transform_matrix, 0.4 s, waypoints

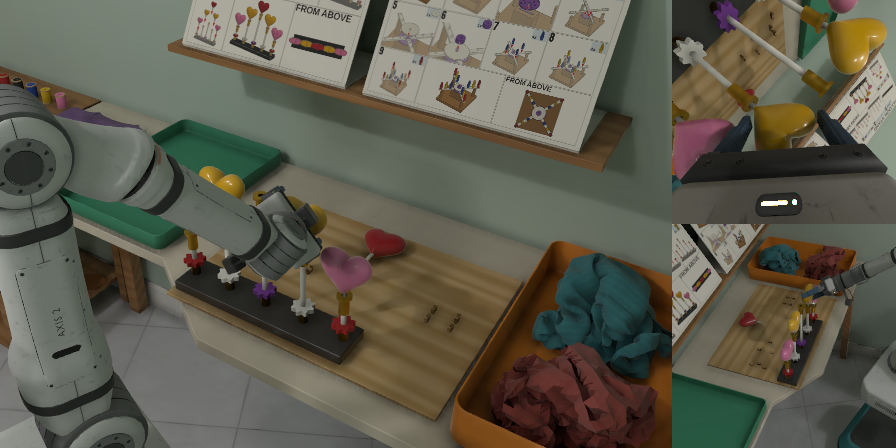R 484 124 1034, 65 64 -41, -21 67 71, 95. Base. Camera -91 -639 1685, 54 62 -57, 77 -64 2
matrix: -0.726 -0.211 0.654 0.484 0.381 0.669 0.638 0.124 -0.572 0.713 -0.405 1.034; gripper: 0.095
base: 0.000 0.000 0.000

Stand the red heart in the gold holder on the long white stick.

matrix: -0.726 -0.211 0.654 0.479 0.381 0.669 0.639 0.119 -0.572 0.713 -0.406 1.038
